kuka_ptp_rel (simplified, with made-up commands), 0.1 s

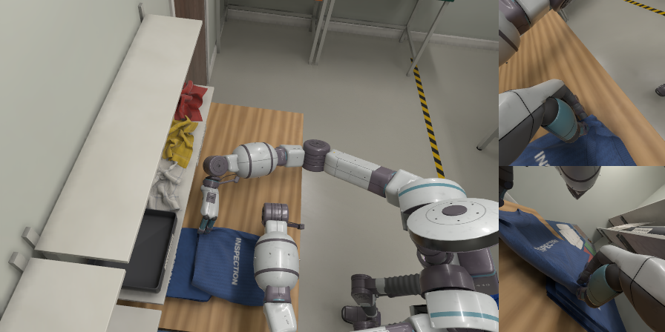R joints 100 37 -55 73 115 -68 -77, 885 -121 853, 21 37 -90, -10 93 36, 0, tips 21 50 152, 30 69 155, 6 66 152. L joints 122 20 -89 105 85 -76 -5, 620 -119 824, 4 38 -92, -2 92 38, 4, tips 23 -47 152, 30 -71 154, 6 -72 154. Torso joints 293. Base. Camera 731 522 2194, 1 -59 -81, -99 -10 7

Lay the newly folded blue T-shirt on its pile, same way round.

L: GRIP(17.6)
L: SET_thumb({thumb_x -0.1, thumb_y 1.6, thumb_z 0.2})
L: SET_index({index_x -0.2, index_y -1.2, index_z 0.0})
